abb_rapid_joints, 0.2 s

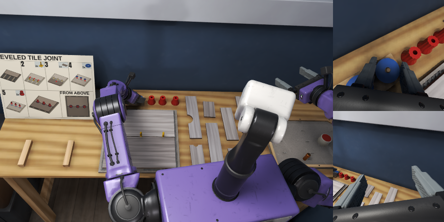R joints 147 122 77 144 61 76 -17, 416 -375 393, 94 16 -29, 22 -95 21, 94. L joints 108 5 8 61 58 -37 95, 710 145 33, 42 -50 -75, -77 -64 0, 49. Torso joints 732. Base. Camera -183 236 1048, 60 -16 -78, -19 -98 6
T_ROB_R: MoveAbsJ [147.4,122.2,76.7,143.8,60.9,76.0,-16.5], vmax, fine, tool0;
T_ROB_R: g_MoveTo 94.0;
T_ROB_L: MoveAbsJ [108.3,5.4,7.8,60.6,58.3,-37.0,95.4], vmax, fine, tool0;
T_ROB_L: g_MoveTo 48.9;
Set_torso [732.1];
Set_base [0.0,0.0,0.0];

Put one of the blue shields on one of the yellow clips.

T_ROB_L: MoveAbsJ [110.2,5.4,7.6,62.1,58.2,-37.2,96.1], vmax, fine, tool0;
T_ROB_L: g_MoveTo 42.8;
